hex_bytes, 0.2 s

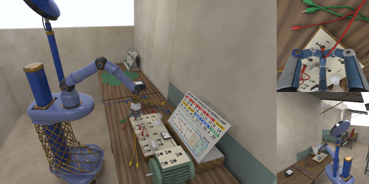R -17 825 1068, -1 100 0, 89 1 45, 5, tips 0 -9 133, 9 5 133, -9 5 133. Base. Camera 909, 0 48 88, 100 -1 0

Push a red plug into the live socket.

7ED807808800800800FFF8008097FB7F27F380181E7F6802800800800
